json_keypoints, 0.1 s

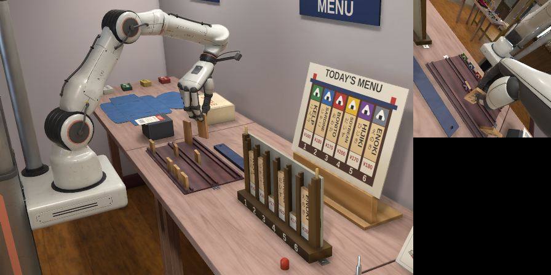R 546 139 166, 0 2 -100, -91 -41 -1, 5, tips 22 53 176, 33 79 178, 9 79 178, -14 58 83, -30 58 75. Base. Camera -73 -1465 732, 34 87 -36, 92 -39 -8
{"arm": {"points": [545.5, 136.7, 286.5, 557.0, 144.1, 166.6, 534.3, 134.0, 166.4], "thumb": [21.6, 52.8, 176.1], "index": [33.1, 79.2, 177.8], "middle": [8.9, 78.8, 177.5], "ring": [-13.7, 58.2, 83.2], "little": [-30.4, 58.1, 75.3]}, "base": [0.0, 0.0, 0.000]}

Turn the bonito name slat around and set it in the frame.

{"arm": {"points": [538.5, 108.2, 300.8, 545.8, 114.3, 180.8, 529.1, 103.2, 180.8], "thumb": [23.2, 67.0, 171.3], "index": [31.8, 72.1, 175.6], "middle": [7.9, 72.3, 174.4], "ring": [-14.7, 59.1, 80.4], "little": [-30.3, 58.9, 73.3]}, "base": [-0.2, -0.1, 0.000]}
